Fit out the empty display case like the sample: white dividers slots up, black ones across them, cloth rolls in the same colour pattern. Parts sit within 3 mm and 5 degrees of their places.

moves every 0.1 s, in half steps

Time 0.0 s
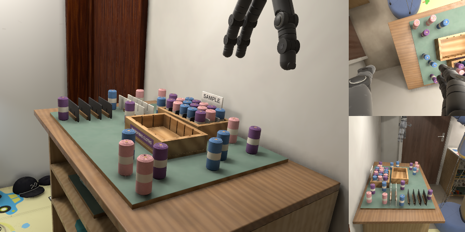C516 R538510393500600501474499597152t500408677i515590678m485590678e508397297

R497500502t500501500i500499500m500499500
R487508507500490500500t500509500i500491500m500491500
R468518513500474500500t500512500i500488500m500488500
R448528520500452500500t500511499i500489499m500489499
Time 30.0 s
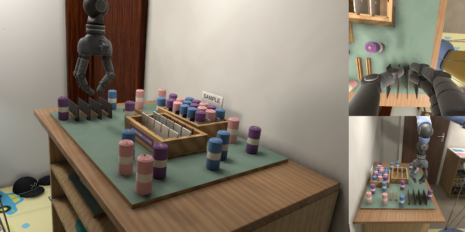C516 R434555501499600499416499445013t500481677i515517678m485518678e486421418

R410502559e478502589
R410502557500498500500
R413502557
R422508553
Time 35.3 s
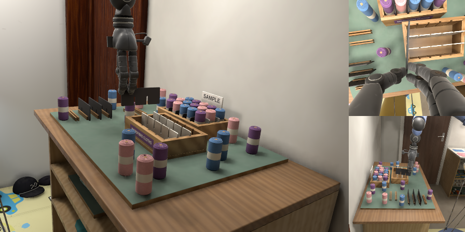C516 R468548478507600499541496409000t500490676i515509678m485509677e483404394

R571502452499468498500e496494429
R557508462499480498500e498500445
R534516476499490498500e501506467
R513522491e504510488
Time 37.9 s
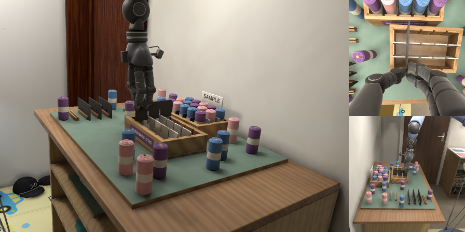C516 R478558471508600500550496414000t500490676i515509678m485509677e485410384

R496510501498500501500
R498512501
R500516503496500505500
R501522504496500508500
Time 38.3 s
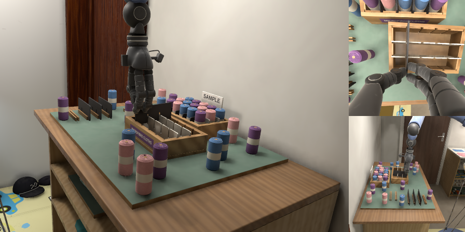C516 R478561471506600498550495414000t500490676i515509678m485510677e486412385

R501524504496500505500
R500524503
R498520501498500501500e503508505
R498518501e502504503
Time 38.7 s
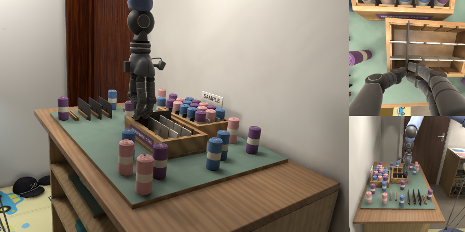C516 R479566471504600496550495414000t500490676i515509678m485510677e487416387

hold
hold
hold
Rt500514494i500488495m500490496
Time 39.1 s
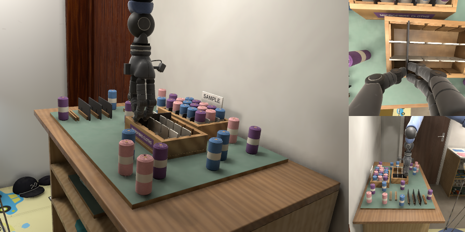C516 R479567471503600496550495414000t500490676i515509678m485510677e487416388

Rt500505498i500496498m500496498
Rt500499500i500501500m500501500
Rt500498500i500502500m500502500
Rt500497500i500503500m500503500
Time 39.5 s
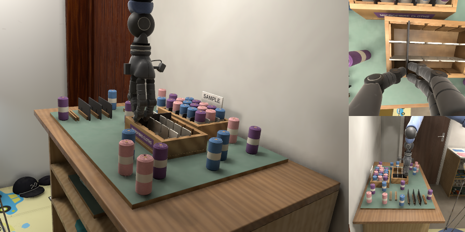C516 R478567471503600496550495414002t500487676i515511678m485512678e487416388

Rt500496500i500504500m500504500
Rt500494500i500506500m500506500
Rt500496500m500504500
hold
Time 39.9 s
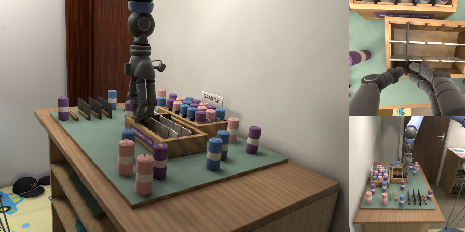C516 R479567471503600496550495414012t500482676i515517678m485517678e487416388

Rt500499500
hold
hold
hold
hold
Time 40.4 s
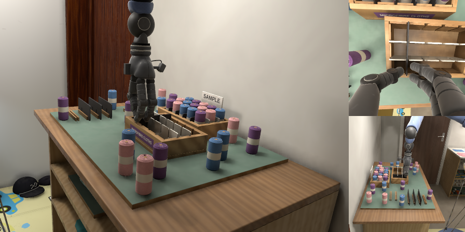C516 R479567471503600496550495414013t500481676i515517678m485517678e487416388

hold
R497482502
R492464506500504500500
R469462522500524500500
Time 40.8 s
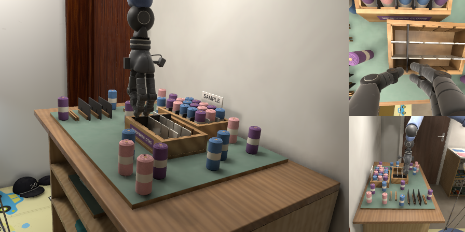C516 R477562472503600496547495412013t500481676i515517678m485517678e487414387

R442470539501546502500
R429482548501562502500e507520527
R428490551502572499500
R430496550502578499500
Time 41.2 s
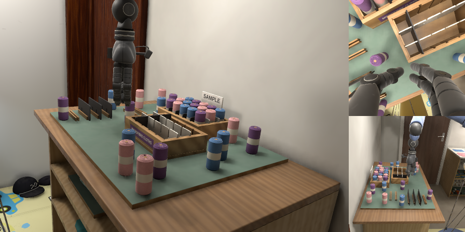C516 R462558482501600497499497400013t500481676i515517678m485517678e487417394

R432498546503578500500
R432498546503578500500
R432498546502578499500e500516549
R432498549502574499500e498512553
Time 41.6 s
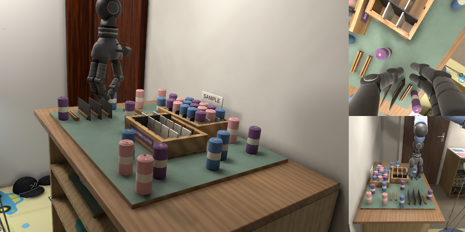C516 R447557493500600499443499418013t500481676i515517678m485517678e488422406

R425498551502568499500e496514560
R427502549502556499500e494516563
R435508546502536499500e493512559
R448514534500516500500
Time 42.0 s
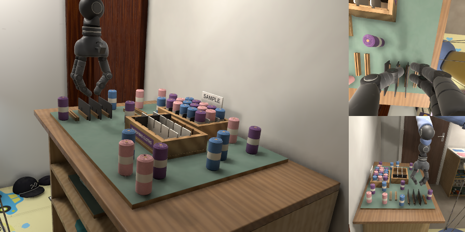C516 R432558503501600499418500443013t500481676i515517678m485517678e487426421

R470520519
R489522508
R497514502
hold
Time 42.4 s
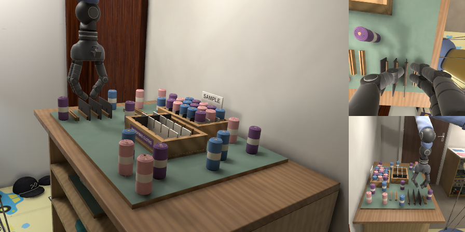C516 R430561504500600499417500444013t500481676i515517678m485517678e486429426

hold
hold
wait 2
R500512503
R501526504501502502500
